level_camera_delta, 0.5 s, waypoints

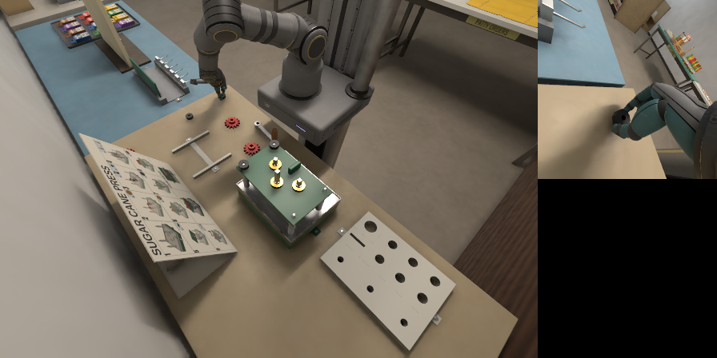R -208 702 907, 0 100 0, 19 0 98, 14, tips 13 19 104, 13 55 105, 6 36 56. Base. Camera 718, 0 83 55, 100 1 0

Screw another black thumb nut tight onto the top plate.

R502451481500500500487t501514497i502487496m500501497 B500500500
